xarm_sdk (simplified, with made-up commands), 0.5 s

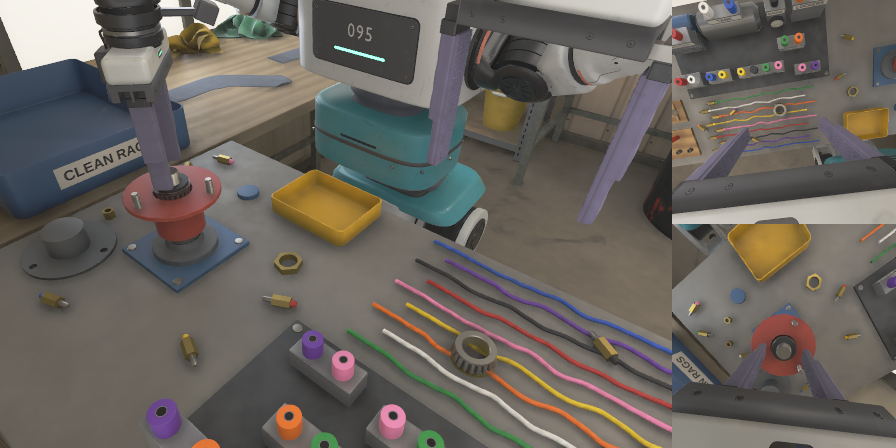R 471 -83 1002, 0 0 -100, 68 73 0, 66. L 380 340 1118, 0 0 -100, 0 -100 0, 128. Base. Camera 740 432 1326, -62 -49 -62, -63 77 2
right.set_servo_cartesian([470.8, -82.7, 1002.2, 180.0, -0.2, 136.9])
right.set_gripper_position(438)
left.set_servo_cartesian([380.0, 339.5, 1118.5, 180.0, 0.0, 0.1])
left.set_gripper_position(850)
base.move(0.0, 0.0, 0.0)

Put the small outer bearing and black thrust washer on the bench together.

right.set_servo_cartesian([470.8, -82.1, 976.3, 180.1, -0.1, 136.9])
left.set_servo_cartesian([379.7, 339.5, 1118.5, 180.0, 0.0, 0.1])
base.move(-0.2, 0.0, 0.0)
